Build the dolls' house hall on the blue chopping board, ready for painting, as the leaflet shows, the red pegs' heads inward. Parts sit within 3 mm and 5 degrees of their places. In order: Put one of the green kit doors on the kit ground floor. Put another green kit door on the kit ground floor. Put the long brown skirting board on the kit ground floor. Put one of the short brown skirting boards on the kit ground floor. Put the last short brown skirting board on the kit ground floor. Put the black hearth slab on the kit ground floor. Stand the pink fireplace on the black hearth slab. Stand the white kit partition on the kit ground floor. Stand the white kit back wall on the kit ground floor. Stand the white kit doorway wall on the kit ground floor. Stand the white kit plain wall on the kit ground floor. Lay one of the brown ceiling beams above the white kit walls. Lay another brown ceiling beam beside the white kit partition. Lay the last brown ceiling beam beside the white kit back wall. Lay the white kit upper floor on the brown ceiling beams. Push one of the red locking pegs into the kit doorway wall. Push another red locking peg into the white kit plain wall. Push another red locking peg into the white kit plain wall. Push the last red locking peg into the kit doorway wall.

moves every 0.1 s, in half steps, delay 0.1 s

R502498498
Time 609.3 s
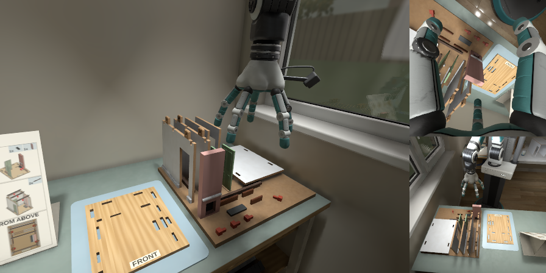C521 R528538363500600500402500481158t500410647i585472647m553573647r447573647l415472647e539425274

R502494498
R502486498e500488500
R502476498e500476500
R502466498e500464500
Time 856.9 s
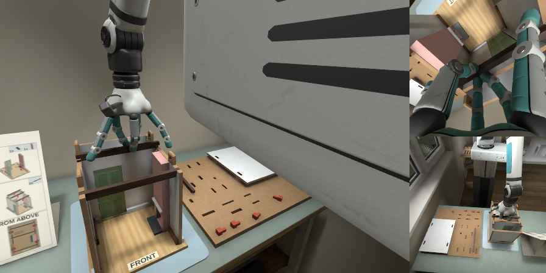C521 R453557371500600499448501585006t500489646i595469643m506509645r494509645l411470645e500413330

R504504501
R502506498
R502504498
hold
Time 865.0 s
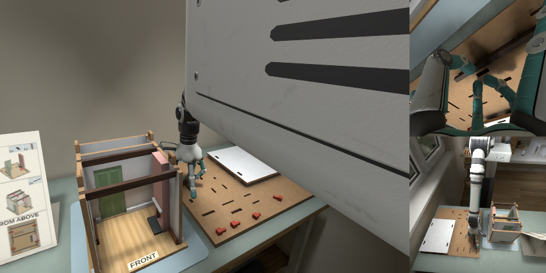C521 R487607411500600500585500553020t500482633i613463629m510514633r490514633l387463629e514460359

R502522500500502500500t500501500i500500499m500500499r500500499l500501500
R502524500i501500499m501501501r499501501l499500499
R500516500
R502506498i504499497r499501501
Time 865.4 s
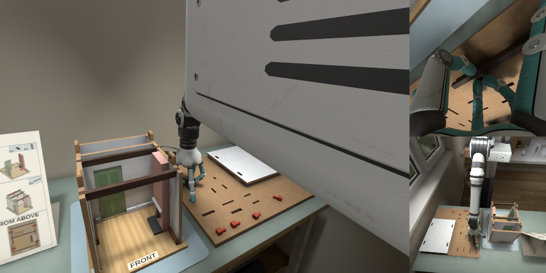C521 R487612411500600500585500553018t500482633i610464632m510514632r490514633l389464631e514465359

hold
Ri502499498
Rm499500500
Rt500504500m497497500r502497500
Rt500505500m497496500r503496500
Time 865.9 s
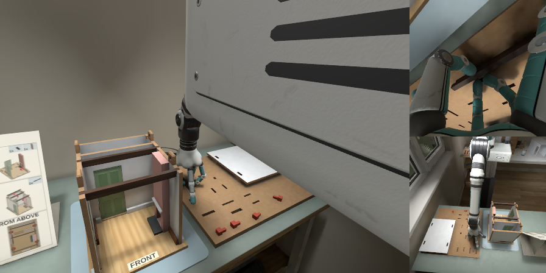C521 R487612411500600500585500553019t500483633i614463628m510514633r490514633l389464631e514465359

Rt500505500m497495500r503496500
Rt500505500m497495500r503496500
Rt500500499m500499500r503495500
Rt500503497i499500501m498498497r501498497l499500499
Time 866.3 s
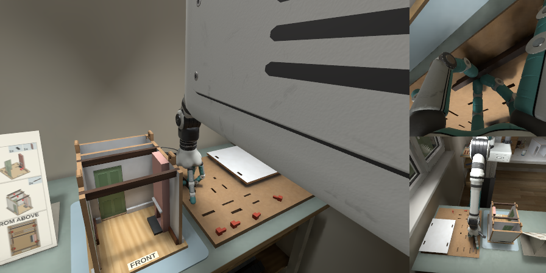C521 R487612411500600500585500553009t500487634i613463629m507510634r492510634l389464631e514465359

Rt500506495i497501503m497495495r503496495l501500501
Rt500509494i494502506m495494494r504495494l505501504
Ri493503506r504494494l507502506
Ri493502506m495493494l507502505
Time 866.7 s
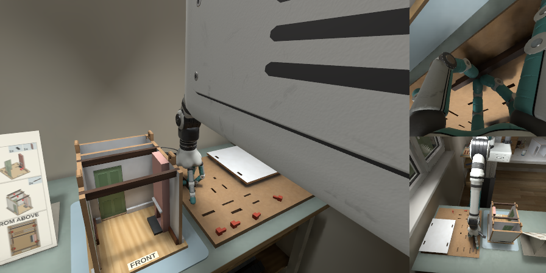C521 R487612411500600500585500553008t500488632i609464633m507510633r493510633l392465634e514465359

Ri494502505l506502505
Ri494502505l506502504
Rl506502504
R502490498m496493494l502501502
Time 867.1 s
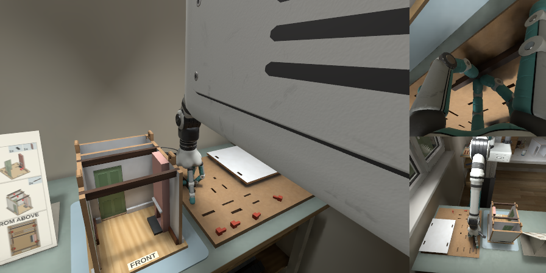C521 R487612411500600500585500553008t500488632i602467639m507510633r493510633l400467640e514465359

R502474498
R500452500
R502430498
R500406500500498500500
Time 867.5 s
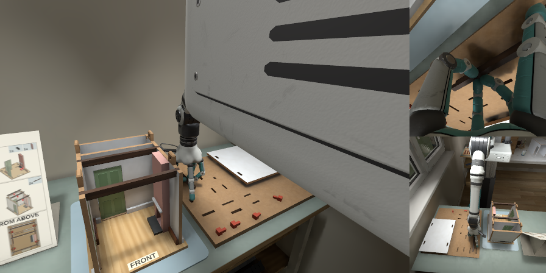C521 R487605411500600500585500553008t500488633i600467640m507510633r493510633l403468642e514456359

R496386499500496500500
R488376498500490500500
R478372498500484500500
R464380499500476500500
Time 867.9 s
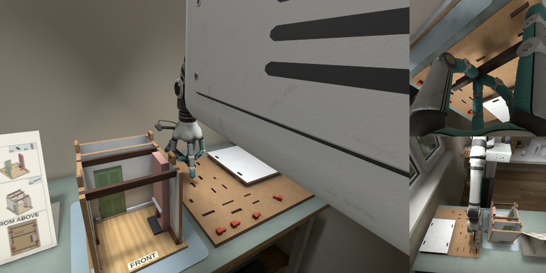C521 R485580410500600501582500557008t500488633i600468640m507510633r493510633l402468641e515434354

R449398499500468502500
R436422496500456502500
R426440494502446500500
R421450485504436501500
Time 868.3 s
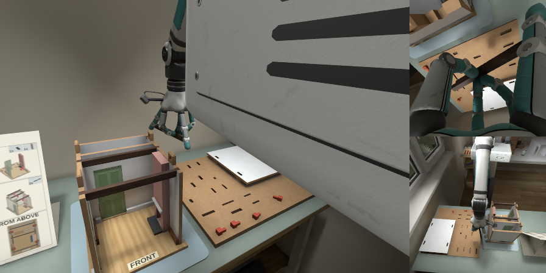C521 R474562410498600501567500574008t500488633i600468640m507510633r493510633l402468641e513425349

R423452475504426501500
R432452463504422501500
R443454455504420501500
R457464449504422501500
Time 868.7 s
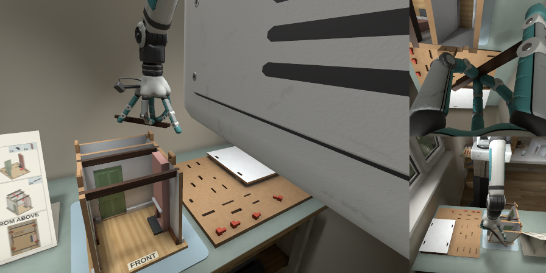C521 R457551405497600503519497598008t500488633i600468640m507510633r493510633l402468641e507421342

R465474451504428499500
R469488458504438499500
R476506465504450501500
R484528475502466500500
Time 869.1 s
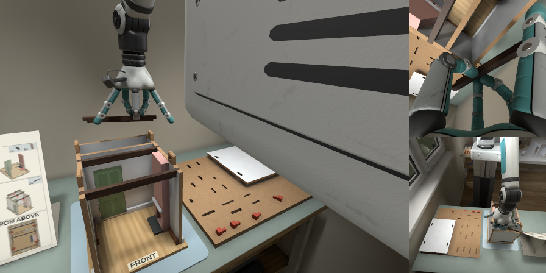C521 R448546395496600505466494594008t500488633i600468640m507510633r493510633l402468641e504416335

R491546482502478500500
R496550491502488500500
R501542496
R504524499500498502500
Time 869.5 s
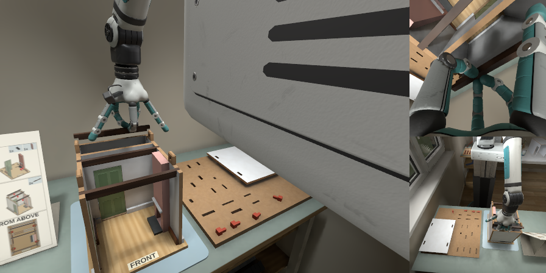C521 R445555391495600506448493585008t500488633i600468640m507510633r493510633l402468641e500420335

R504508499
hold
Rm496492493r504493494
hold
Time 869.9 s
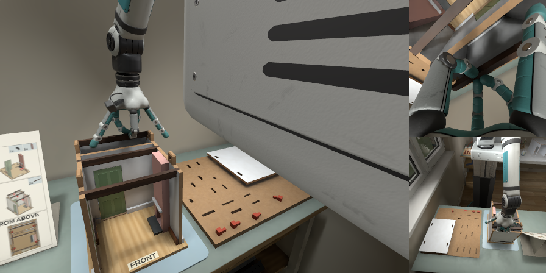C521 R445558391495600506447492585008t500488633i600468640m507510633r493510633l402468641e499422336

hold
R502498500
R502500500
R502506500
R502506498
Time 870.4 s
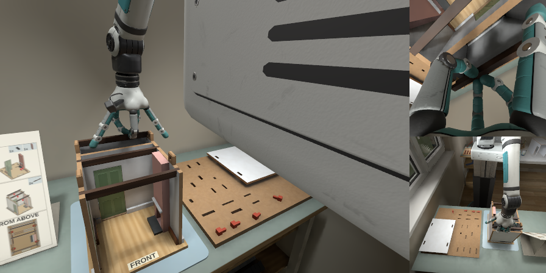C521 R445559391495600505448493585008t500488633i600468640m507510633r493510633l402468641e499423337

R502502498
R502500498
R502502500
R502502500
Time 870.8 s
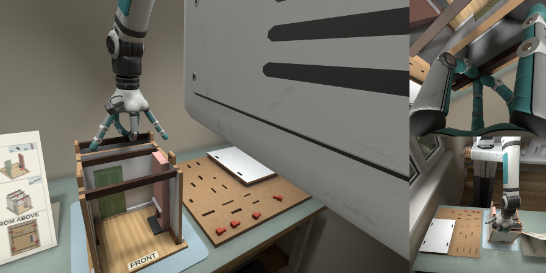C521 R445560391495600505448492585008t500488633i600468640m507510633r493510633l402468641e499424337

R502502498
R504502499
R504502499
hold
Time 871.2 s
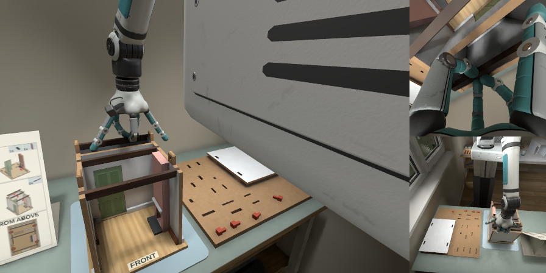C521 R445561391495600506448492585008t500488633i600468640m507510633r493510633l402468641e499424337

R502500498
hold
hold
Rt500507495m497492494r503493495
Rt500503498m498496497r502497498l499500499
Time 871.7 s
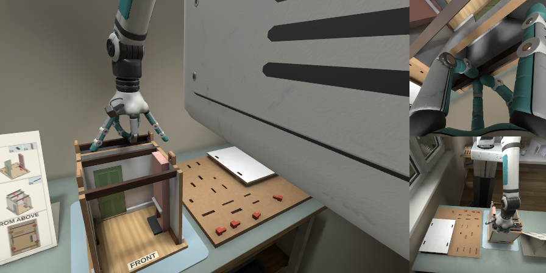C521 R445561391495600506448492585008t500488633i600468640m507510633r493510633l402468641e499425337

Rt500499500m499500500r501500500l499500500
Rm500501500r500501500
Rt500499500m501501500r499501500
Rt500498500i503499498m502502500r498502500l496498497
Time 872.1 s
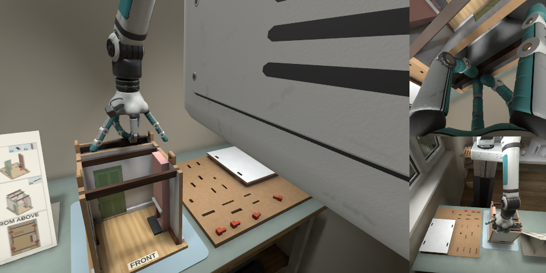C521 R445561391495600505448492585010t500487633i600468640m507511633r492511633l402469641e499425337

Rt500496500i507498495m503504500r497504500l491497493
Rt500496500i509497493l490497493
Ri507498494l491497492
Ri507498494l493498494
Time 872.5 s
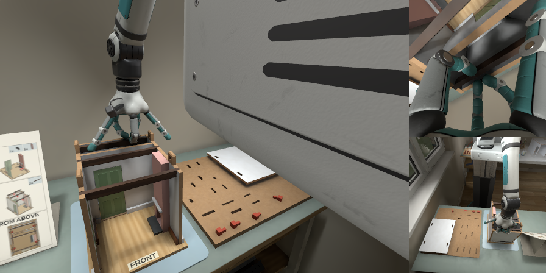C521 R445561391495600505448492585018t500483633i606466635m510514633r490514633l393465634e499425337

Ri504499497
Ri504499496
Ri503499497l497499497
hold
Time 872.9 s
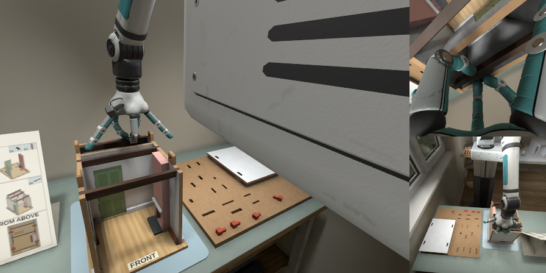C521 R445561391495600505448492585019t500482633i611464631m510514633r489515633l388464631e499425337

Rm500500499
Rl498499498
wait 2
R502482498
R502466498
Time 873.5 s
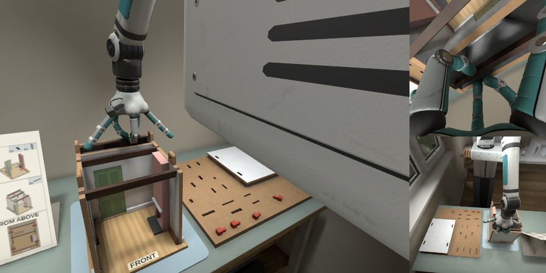C521 R445561391495600505448492585019t500482633i612464629m510514632r489515633l387463629e499425337

R502452498
R506448499
R518454503
R535464507
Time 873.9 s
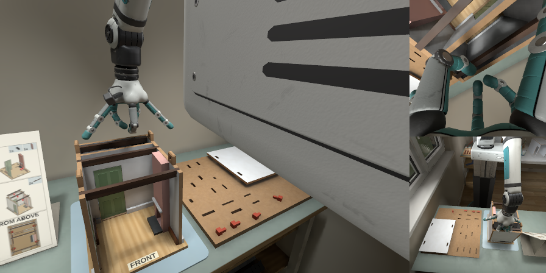C521 R446551391494600506448492585019t500482633i613464629m510514632r489515633l387463629e502417335

R561470511498500498500
R582470517
R599472527
R606480534498500498500
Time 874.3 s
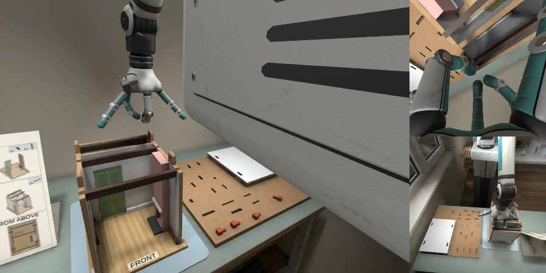C521 R460545394495600505447493585019t500482633i613464629m510514632r489515633l387463629e511409336

R592494542
R571508544498500498500
R547516533
R527518521
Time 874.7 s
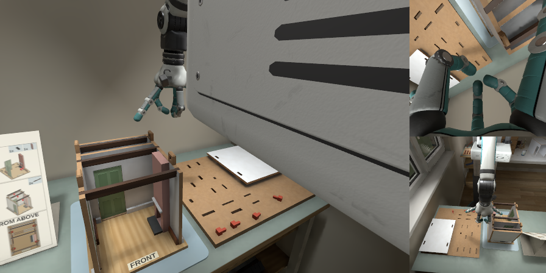C521 R476544402496600504447495585019t500482633i613464629m510514632r489515633l387463629e517409340

R513510508
hold
hold
hold
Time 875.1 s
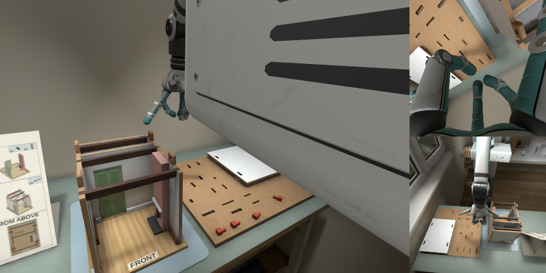C521 R479547405497600504447495585019t500482633i613464629m510514632r489515633l387463629e518411342

R502498500498500500500m500500501
Rt500491507m505507507r495507506
Rt500473515m518525516r482525516
Rt500448516m533545516r467545516
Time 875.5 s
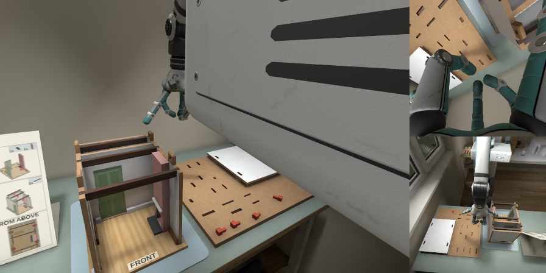C521 R479547405497600503447496585023t500480635i613464629m511516635r488516634l387463629e518411342

Rt500444507m534546507r467546507
Rt500460499r477531498
Rt500478496m513518495r487518495
hold
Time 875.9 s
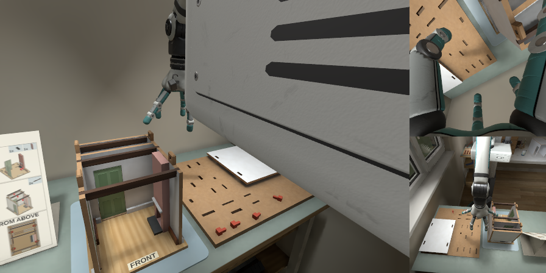C521 R479547405497600503447496585143t500420649i613464629m547564650r453564650l387463629e518411342

Rt500495499
Rt500499499m500501499r500500499
Rt500511500m498497500r502497500
Rt500513500m496494500r504494500
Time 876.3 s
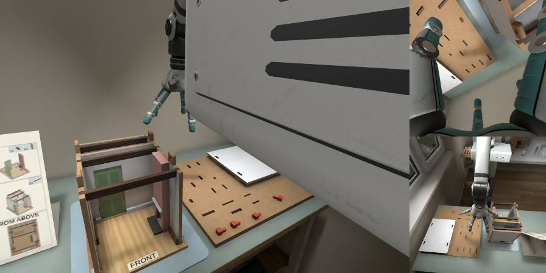C521 R479547405497600503447496585158t500410647i613464629m552572646r448572647l387463629e518411342

Rt500512500m495492500r505492500
Rt500507500m494492500r506492500
Rt500505500m494492500r506492500
Rt500504500m494491500r506492500
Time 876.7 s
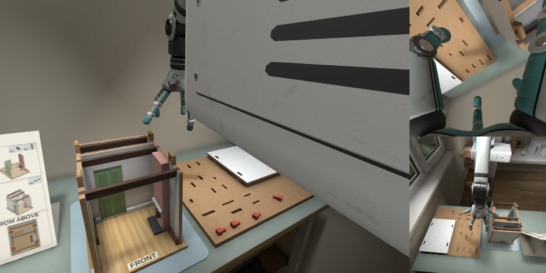C521 R479547405497600503447496585136t500426647i613464629m545562647r455562647l387463629e518411342

Rt500504500m493491500r507491500
Rt500505500m493491500r507491500
Rt500506500m493491500r507491500
Rt500507500m493491500r507491500
